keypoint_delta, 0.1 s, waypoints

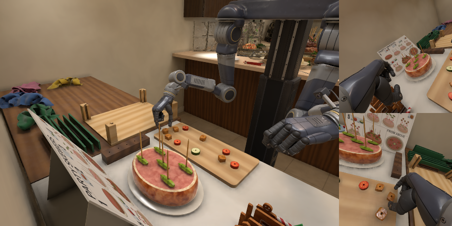R -20 438 790, 16 95 -27, -86 0 -51, 24, tips 15 20 124, 15 74 125, 6 43 74, -10 40 66, -21 39 60. L 263 296 407, -47 88 10, 88 44 20, 14, tips 17 -26 107, 18 -67 108, 6 -43 74, -10 -40 66, -21 -39 59. Base. Camera 489, 0 43 90, 100 -1 0

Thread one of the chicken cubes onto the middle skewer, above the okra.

R502520498496500497504500503t500500500i500500500m500500500l500500500 L499501501504501500496497498t500500501i500500500m500500499r500500500l500500500 B500500500
